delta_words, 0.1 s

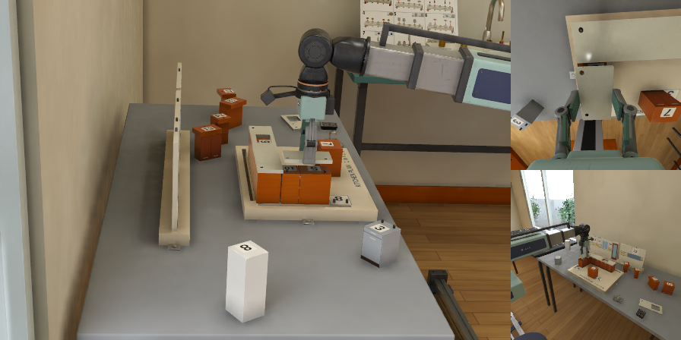R 141 611 1658, 0 100 0, -6 0 100, 53. Camera 717, 2 37 93, 100 -5 0

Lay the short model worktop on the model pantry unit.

R down 7 near 1 tipaway 0 close 10
